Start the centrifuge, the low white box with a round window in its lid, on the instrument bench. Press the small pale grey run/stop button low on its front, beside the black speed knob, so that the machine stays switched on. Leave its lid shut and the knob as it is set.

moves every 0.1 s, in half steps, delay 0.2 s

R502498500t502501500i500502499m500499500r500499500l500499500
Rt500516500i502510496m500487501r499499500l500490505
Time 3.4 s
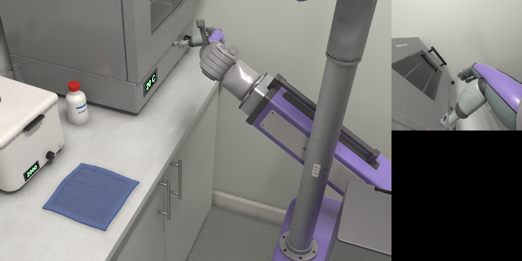C539 R499667555433532567572504569093t515490622i521603619m504605623r487605619l472601598e533663489

Rt498521502i502508496m500480501r499487503l497490505
Rt498535502i503507496m499484502r497480504l495488505
Rt501541498i502509495m499481499r497480503l497483505
Rt505543491i502513492m500481497r499480501l498483504
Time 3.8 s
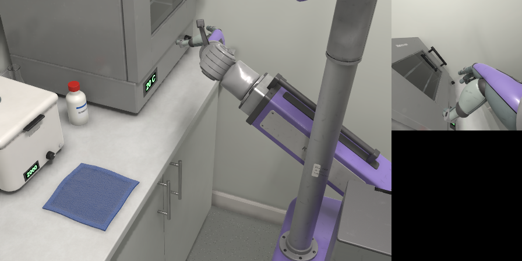C539 R499667555433532567572504569073t514512624i523612615m504588624r486594622l469591604e533663489

Rt508542482i501514491m501481496r501480499l501483502
Rt507533481i501511491m502482494r502481498l504484500
Rt505522482i501510491m501483493r503481496l505485499
Rt504514483i501509491m501483492r503482494l506485498
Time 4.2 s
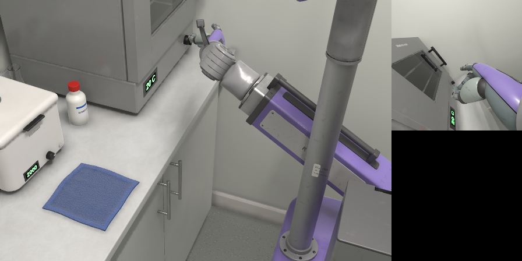C539 R499667555433532567572504569017t521564609i525627605m504565620r485568623l468569607e533663489

Rt504510482i501510489m500484490r503482493l506486496
Rt503507484m500485489r502483492l506486495
Rm500487488r502484490l505486494
Rt502501495i500501499m500488487r502485489l504487493
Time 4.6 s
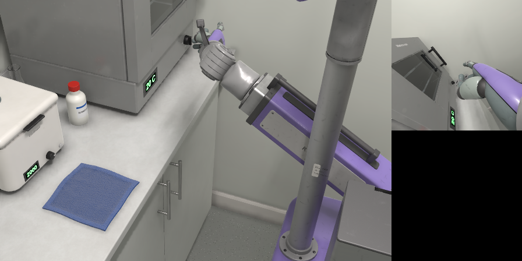C539 R499667555433532567572504569000t526580588i527639593m505544609r489545615l477551604e533663489

Rm501489486r502487489l506488492
Rt502499500m500491486r501491491l507492493
R504498500t500500501m500495488r501495493l507496494
R506498499t498500500m500498491r500497494l505497495
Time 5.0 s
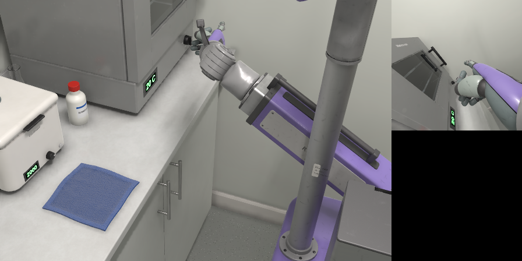C539 R499667555433532567572504569000t528580583i527640592m505529592r491528602l479536595e533663489

Rm500500493r500498494l504497495
Rm500500493r500498494l504498495
Rm500501493r500499494l504498495
Rm500501494r500499494l504498495
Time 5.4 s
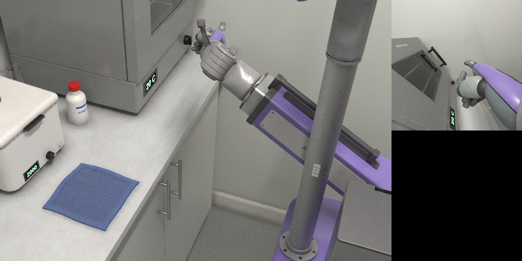C539 R499667555433532567572504569000t526580583i527640592m505527581r492525594l481532590e534663489

R498502496500498500500m500501495r500499494l504498495
R484516484498492496500m500501498r500499494l504499495
R467534467493486493500r500500494l503499495
R449550453491480491500r500500494l503499495
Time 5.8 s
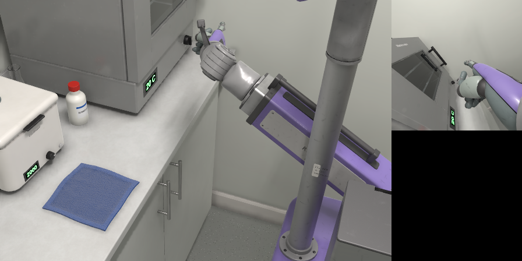C539 R497669553432534565570504572000t526580583i527640592m505529574r492524585l482530585e533664488

R438560444489474489500r500500494l503499495
R436562442487472487500r500500494l502499495
R436562444487472487500r500501494l502499495
R434562446487472487500r499501495l502499495
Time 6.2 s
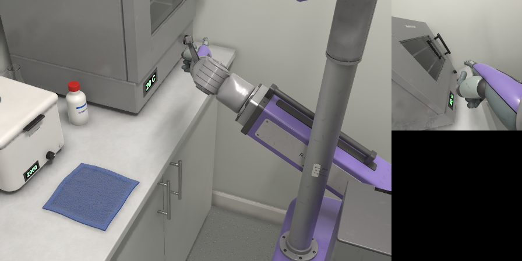C539 R486680543426542552559504580000t526580583i527640592m505529574r492523578l482529580e529669483

R434560448489472487500r499501495l502500495
R435558450487472487500r499502495l502500495
R433560453487472487500r500502495l502500495
R435558454487472487500l502500495
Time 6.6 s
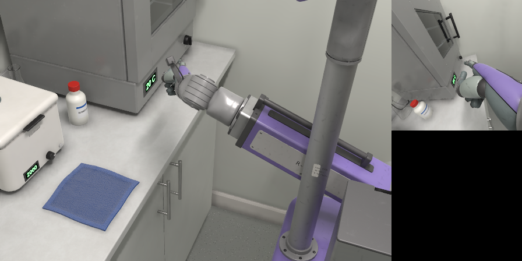C539 R473693532422553535544506590000t526580583i527640592m505529574r492525571l482528575e524675479

R435558456487472487500l502500495
R435556458489472487500l502501495
R434556461489472487500r499500501l501501495
R432556461487472487500l501501495
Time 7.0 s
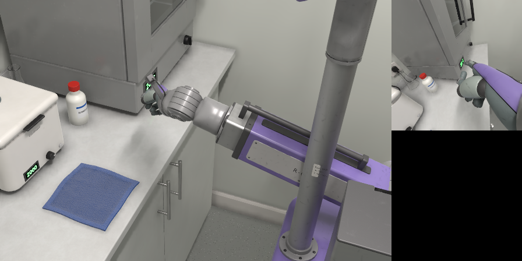C539 R459705522423561516528510596000t526580583i527640592m505529574r492526567l482528569e516679478

R432554463487472487500
R432554465487472487500
R432552467487472487500
R432552469489472487500
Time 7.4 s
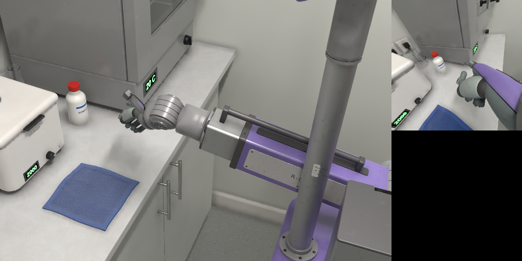C539 R445716513427569496511517598000t526580583i527640592m505529574r492526567l481529566e505684479

R433550471489472487500
R433550473489472487500
R435548476487474487500
R446540481489478489500
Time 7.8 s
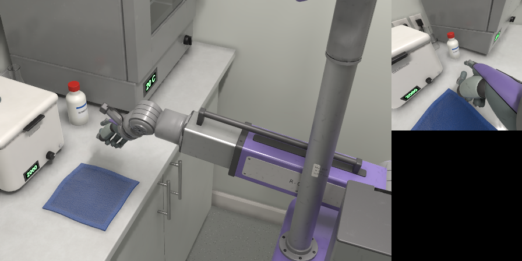C539 R432727506437574478494524597000t526580583i527640592m505529574r492526567l481529566e492689482

R461526488493484493500
R483512496498490496500
hold
R502498502
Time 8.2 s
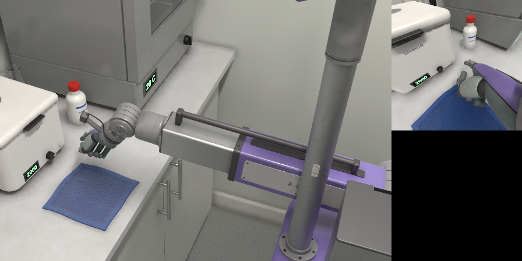C539 R423734502445576467484530594000t526580583i527640592m505529574r492526567l481529566e483691485

hold
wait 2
R484512500
R466526499
R452532501
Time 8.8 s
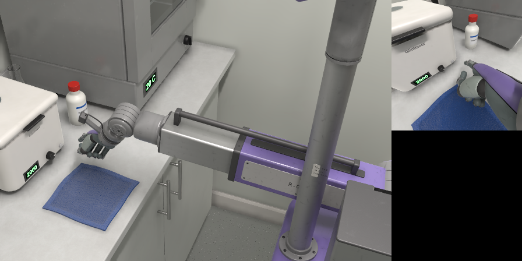C539 R422735503445576467484530594000t526580583i527640592m505529574r492526567l481529566e482692485

R452528503
R458518506
R465508510
R475500511
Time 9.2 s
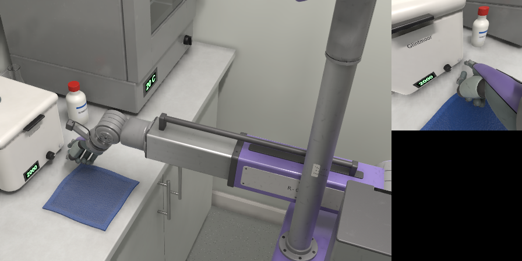C539 R413741503445576466484530594000t526580583i527640592m505529574r492526567l481529566e473697486

R483498510
R491498507
R492498505i502500500
R494500505i507501499
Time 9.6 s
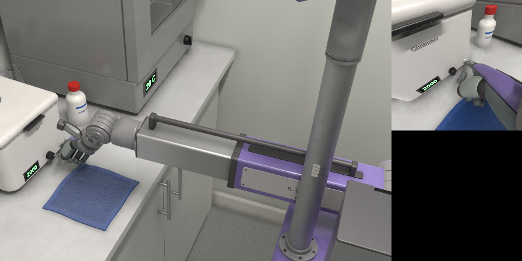C539 R409741505444576467484530594000t526580583i524639593m505529574r492526567l481529566e468697487

R498500502i511501499
R512500497498498500500i514501498
R525498489i514502497
R538486482i514501496
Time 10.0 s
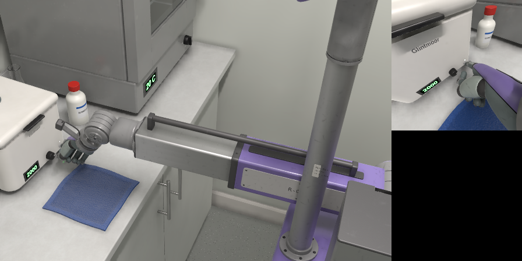C539 R409741504444576468486530594000t526580583i526640593m505529574r492526567l481529566e468698487

R546474479i507502496
R546464479i495500500
R537464484i490499502
R521476492i490498503
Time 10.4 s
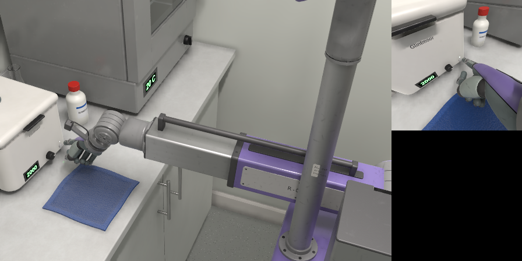C539 R416737501444576467485530594000t526580583i537642589m505529574r492526567l481529566e476694484

R510488497
hold
hold
hold
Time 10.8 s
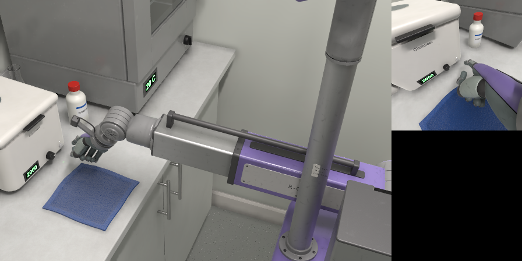C539 R419734500444576466484530594000t526580583i527640592m505529574r492526567l481529566e479692483

hold
hold
hold
hold
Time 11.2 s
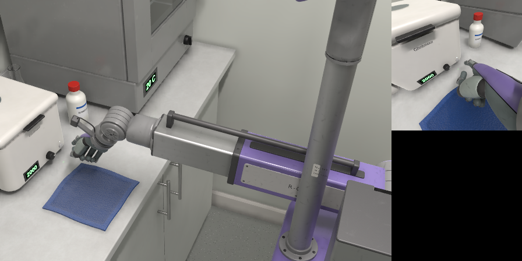C539 R419734500444576466484530594000t526580583i527640592m505529574r492526567l481529566e479692483

hold
hold
hold
hold
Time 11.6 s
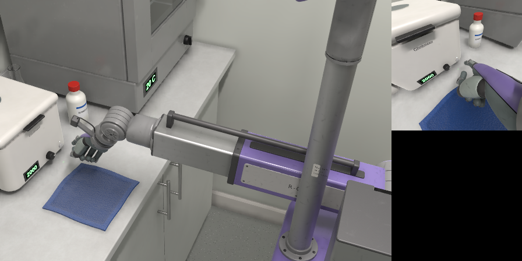C539 R419734500444576466484530594000t526580583i527640592m505529574r492526567l481529566e479692483

hold
hold
hold
hold
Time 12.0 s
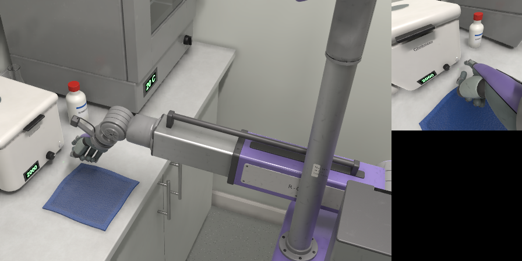C539 R419734500444576466484530594000t526580583i527640592m505529574r492526567l481529566e479692483

hold
hold
hold
hold
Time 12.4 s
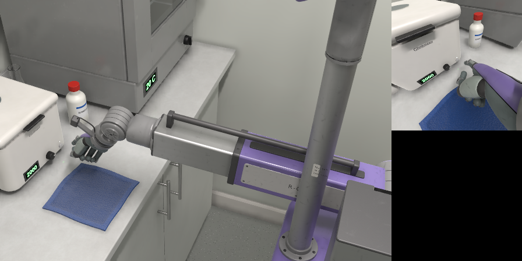C539 R419734500444576466484530594000t526580583i527640592m505529574r492526567l481529566e479692483

hold
hold
hold
hold
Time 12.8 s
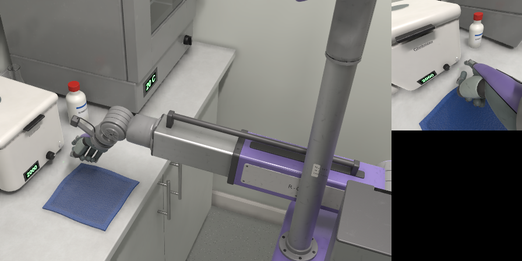C539 R419734500444576466484530594000t526580583i527640592m505529574r492526567l481529566e479692483

hold
hold
hold
hold
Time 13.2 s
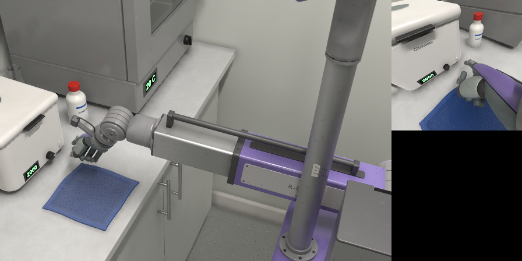C539 R419734500444576466484530594000t526580583i527640592m505529574r492526567l481529566e479692483

hold
hold
R512474497t495483521i498484516m500511526r498509528l501503515
R523450492t488441538i495451530m499543547r494553553l495523537
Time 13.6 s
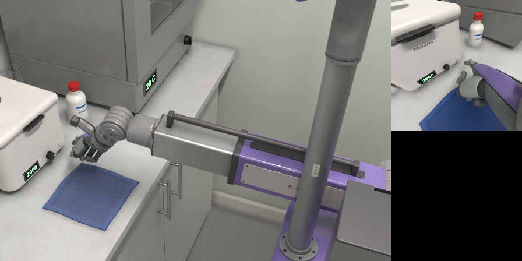C539 R419734500445576466484530594000t526580584i527639592m505529575r492526568l481529567e479692483

R533430485t489441534i495449527m499551542r495553547l488553536
R538424482t492452517i496470513m499548522r498543522l491554521
R540424482t498466504i498491503m500527505r500526503l497540502
R540428482t500476501i499504500m500518501r500518500l501519496
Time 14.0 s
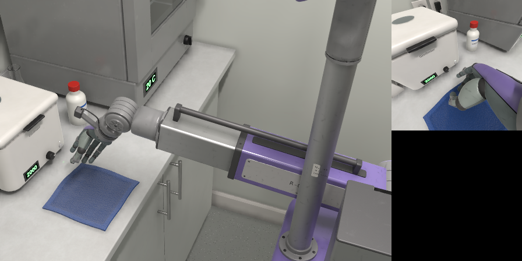C539 R425721497444576467484530594052t515520621i521591622m504582623r487578619l471579606e484682480

R533444485t500481500i500507499m500513500r500517500l501513495
R525460489t500486500i500509498m500512500r500511500l501510496
R516480494t500488500i500509498m500511500r500510500l500510495
Rl500506497
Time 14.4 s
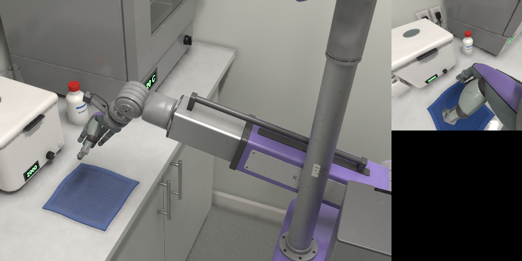C539 R431711494444576467484530594089t515496622i521599620m504600623r487598620l472597601e490673478

hold
Rr500503500
R502498502
hold
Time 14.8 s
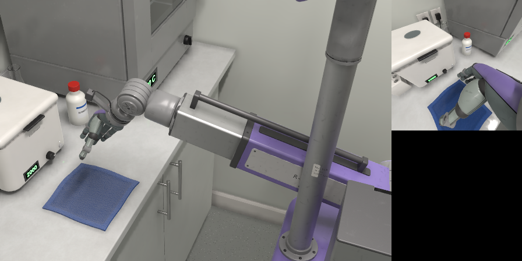C539 R431711494444576466484530594093t515489622i521603619m504605623r487605620l472601598e491672477

hold
R502496502
hold
R502498502
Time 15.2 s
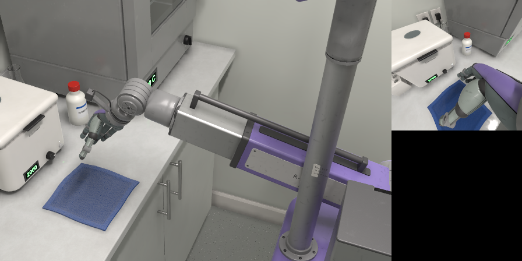C539 R431710494444576466484530594093t515489622i521603619m504605623r487605620l472601598e491672478

hold
hold
hold
hold
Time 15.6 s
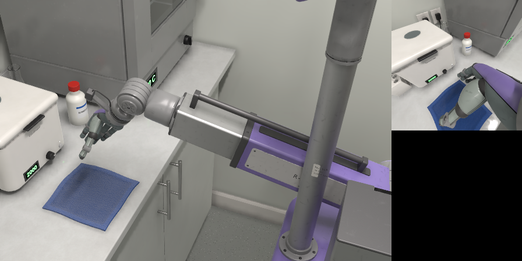C539 R431710494444576466484530594093t515489622i521603619m504605623r487605620l472601598e491672478

hold
hold
hold
hold
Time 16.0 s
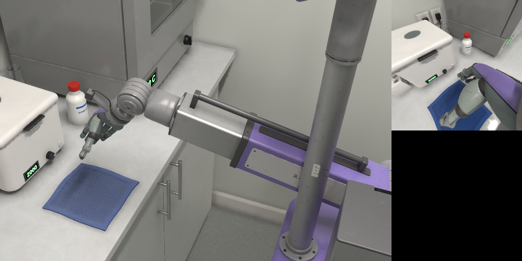C539 R431710494444576466484530594093t515489622i521603619m504605623r487605620l472601598e491672478

hold
hold
hold
hold
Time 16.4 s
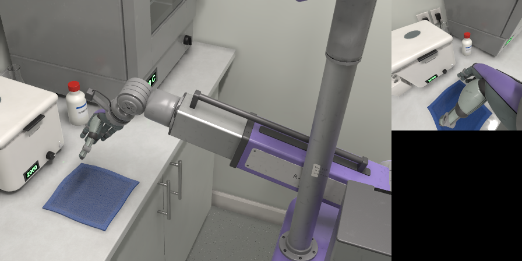C539 R431710494444576466484530594093t515489622i521603619m504605623r487605620l472601598e491672478

hold
hold
hold
hold
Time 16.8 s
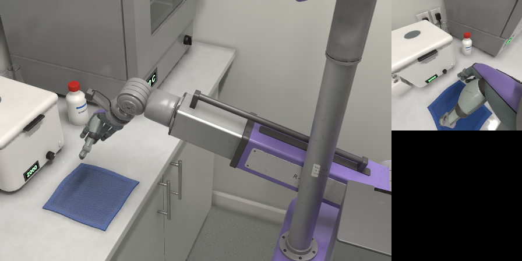C539 R431710494444576466484530594093t515489622i521603619m504605623r487605620l472601598e491672478

hold
hold
hold
hold
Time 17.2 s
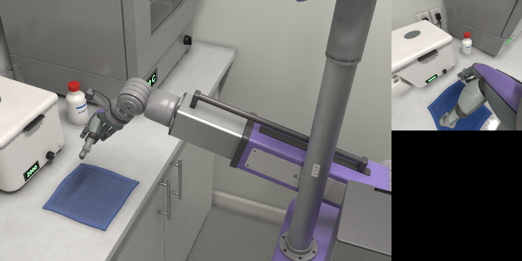C539 R431710494444576466484530594093t515489622i521603619m504605623r487605620l472601598e491672478

hold
hold
hold
hold
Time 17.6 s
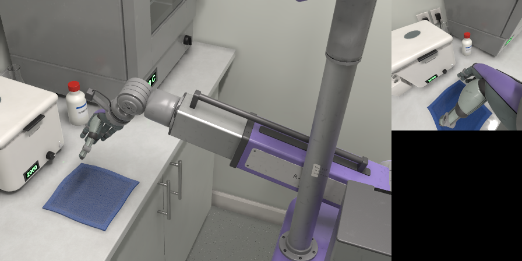C539 R431710494444576466484530594093t515489622i521603619m504605623r487605620l472601598e491672478

done
